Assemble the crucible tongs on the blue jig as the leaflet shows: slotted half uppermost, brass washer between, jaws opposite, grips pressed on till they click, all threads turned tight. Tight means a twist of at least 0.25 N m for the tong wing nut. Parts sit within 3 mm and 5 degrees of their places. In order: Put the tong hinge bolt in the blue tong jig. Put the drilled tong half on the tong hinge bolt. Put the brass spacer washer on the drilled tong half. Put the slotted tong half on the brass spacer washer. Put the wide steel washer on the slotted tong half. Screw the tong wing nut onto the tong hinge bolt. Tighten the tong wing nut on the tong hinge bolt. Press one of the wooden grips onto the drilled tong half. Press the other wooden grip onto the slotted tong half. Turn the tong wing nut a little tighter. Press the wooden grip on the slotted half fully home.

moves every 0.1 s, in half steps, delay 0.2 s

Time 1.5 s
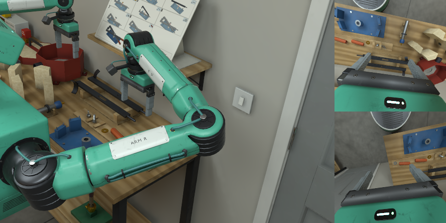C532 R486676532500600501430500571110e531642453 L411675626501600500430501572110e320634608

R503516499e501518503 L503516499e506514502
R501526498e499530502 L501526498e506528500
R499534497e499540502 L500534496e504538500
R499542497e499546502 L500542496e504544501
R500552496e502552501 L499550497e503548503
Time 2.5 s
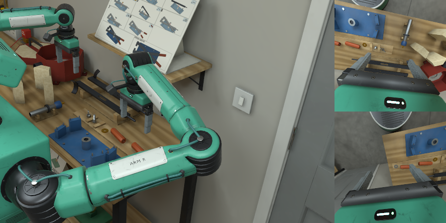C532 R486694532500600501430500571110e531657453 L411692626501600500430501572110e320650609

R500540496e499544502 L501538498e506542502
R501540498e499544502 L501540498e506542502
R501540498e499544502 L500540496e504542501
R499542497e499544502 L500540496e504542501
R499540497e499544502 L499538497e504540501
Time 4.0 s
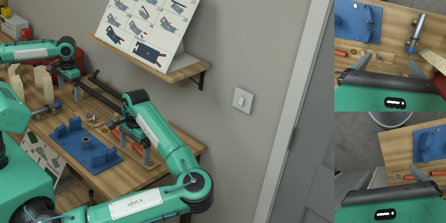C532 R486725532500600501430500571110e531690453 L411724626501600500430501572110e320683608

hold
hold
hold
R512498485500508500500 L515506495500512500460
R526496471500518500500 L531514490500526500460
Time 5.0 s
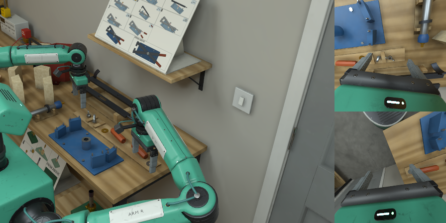C532 R497725522500600501451500587110e533693442 L424730623500600499460501592093e329684611

R560492441500544500500e499506427 L552528487501544498472
R544494457500534500500e497504450 L531526492501526498500
R530496471500522500500 L514528497500512500500
R514496486498510499500 L503520499
R504498495 L498512499
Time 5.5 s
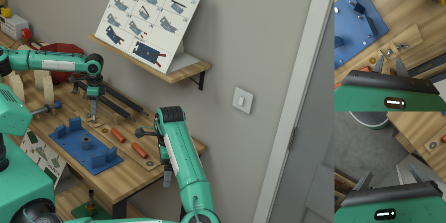C532 R514723507499600501490499599110e534695420 L439739620500600500500500600036e345684613

R498498499500500500500 L498504499501500498500
L498502499
hold
hold
hold
hold
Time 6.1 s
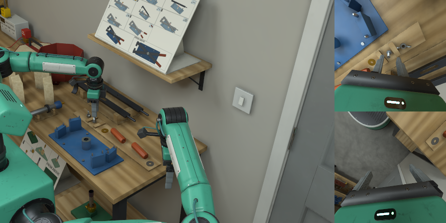C532 R515723506499600501492499600110e534695418 L439742620500600500501500600036e345686614

hold
R497498497 L499498497
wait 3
L496508494
L493516491
L493522491503500499500
L496522494
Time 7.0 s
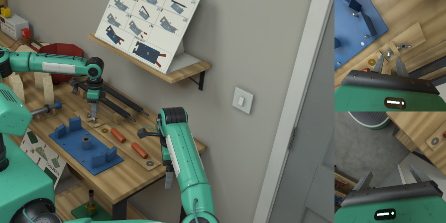C532 R515723506499600501492499600110e534695418 L439742620500600500501500600036e345686614

L497516497500500500500
L498508499500500500464
hold
hold
hold
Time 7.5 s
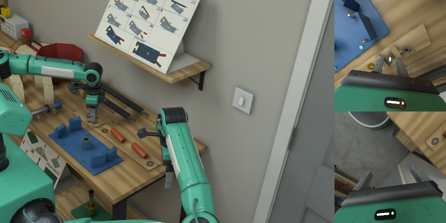C532 R515723506499600501492499600110e534695418 L438747619501600501501499600029e344688614

L501494498
L499482497
L498468493
L499462478e505480493
L498464459500498500500e505476491
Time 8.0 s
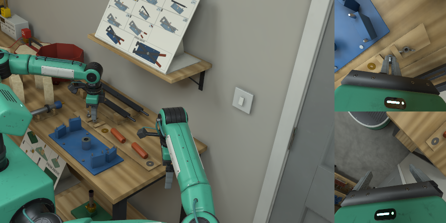C532 R515723506499600501492499600110e534695418 L438746619501600501501499600008e344688614

L498468435500496500500e505480493
L498474414e507478492
L497472399500496500500
L497470392498494499500
L497472392498494499500
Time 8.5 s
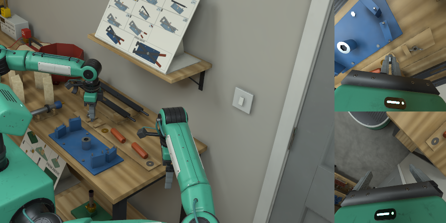C532 R515723506499600501492499600110e534695418 L438738606501600501499499600008e344682612

L497476399e525468486
L495482415499496502500e522470487
L497490435e521478491
L498504459498498499500
L498514478
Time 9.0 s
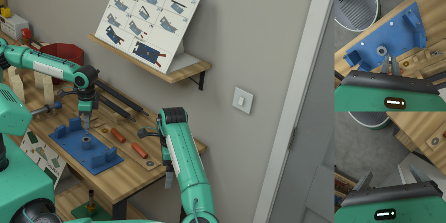C532 R515723506499600501492499600110e534695418 L437731579501600501494499600008e349674609

L496516492
L499512497
L498508499
L498504499
L498502499
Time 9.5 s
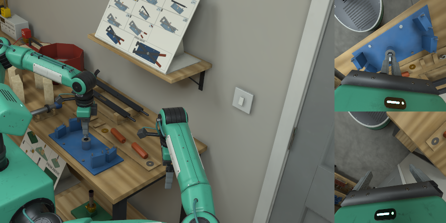C532 R515723506499600501492499600110e534695418 L437734573501600500494500600008e351673608

hold
L498500499
hold
hold
hold
L498500499500498500500
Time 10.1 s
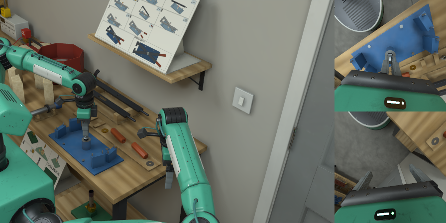C532 R515723506499600501492499600110e534695418 L437735573501600500494500600008e351674609

hold
L498504499499498502500
L498506499
L498508499
L498508499
L498510499
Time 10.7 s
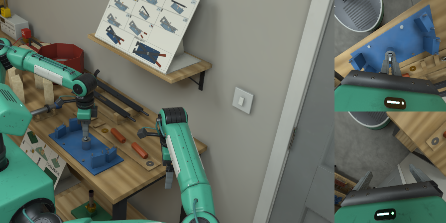C532 R515723506499600501492499600110e534695418 L437737573500600500492500600008e351674609

L498510499
L498506499
hold
hold
L498498499
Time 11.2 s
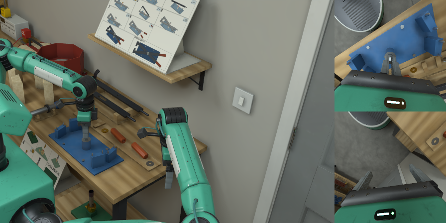C532 R515723506499600501492499600110e534695418 L437739573500600500492500600008e351675609

hold
hold
hold
L498498499500500500516
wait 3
L498494499
L498478499
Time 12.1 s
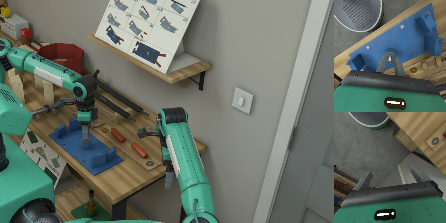C532 R515723506499600501492499600110e534695418 L437739573500600500492500600024e351675609

L500464500
L500458506501502498500
L499462521499506497530
L497472548497512497500
L498486574496520494500e471524510
